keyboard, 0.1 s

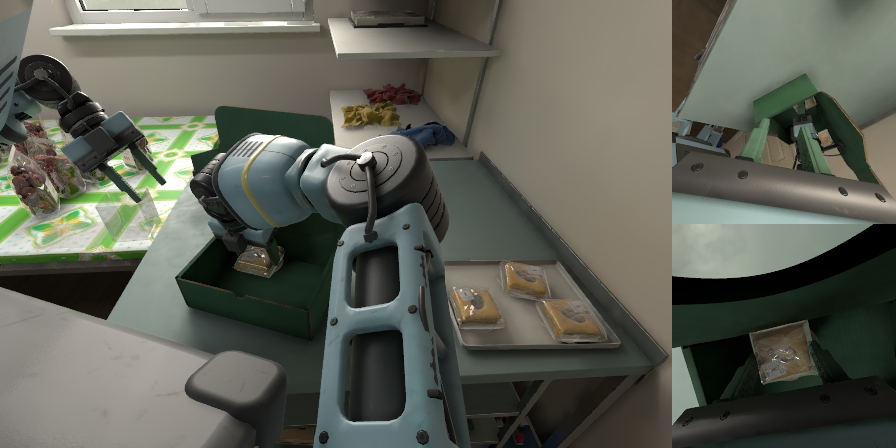R -163 466 508, 8 96 26, 95 0 -30, 67. L -343 313 523, 54 82 -18, 74 -37 56, 40. Base. Camera 503, 0 61 80, 100 1 0

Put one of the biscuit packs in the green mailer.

R> x1
